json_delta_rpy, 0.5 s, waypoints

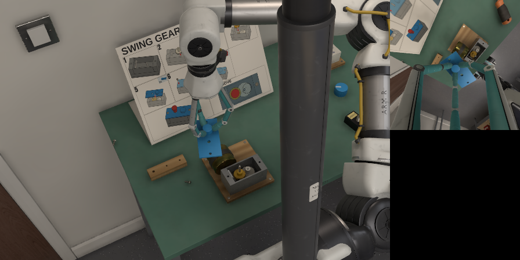R 467 -49 203, 0 0 -100, -100 -4 0, 18, tips 0 -14 198, 14 8 199, -13 8 199. Base. Camera -141 218 1055, 57 -22 -79, -44 -89 -7

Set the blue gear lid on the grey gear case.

{"arm": {"position": {"x": -52.1, "y": -60.6, "z": -2.6}, "rotation": {"roll": -0.1, "pitch": 0.6, "yaw": -50.3}, "grip": 0.02, "thumb": {"thumb_x": 0.0, "thumb_y": 13.0, "thumb_z": -4.0}, "index": {"index_x": -21.0, "index_y": -11.8, "index_z": -8.1}, "middle": {"middle_x": 19.0, "middle_y": -11.3, "middle_z": -7.9}}, "base": {"forward": 0.0, "left": -0.1, "turn_left": 0.0}}
